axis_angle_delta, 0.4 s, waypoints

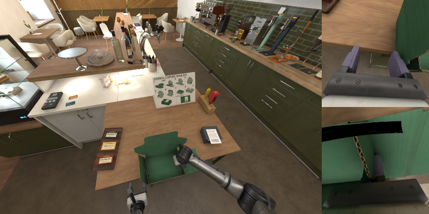R 427 -147 920, 1 2 -100, 16 -99 -2, 3. L 321 124 940, 84 14 -52, 17 -99 0, 66. Base. Head -4 49. Camera 239 -6 1715, 66 -5 -75, -7 -100 0

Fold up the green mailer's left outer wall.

right position: -0.3 0.1 -0.8; rotation: -0.94 0.19 0.27 1.2; gripper: 0.0
left position: 1.5 -1.3 5.5; rotation: -0.18 0.98 0.04 12.4; gripper: 6.6
base: 0.0 0.0 0.0
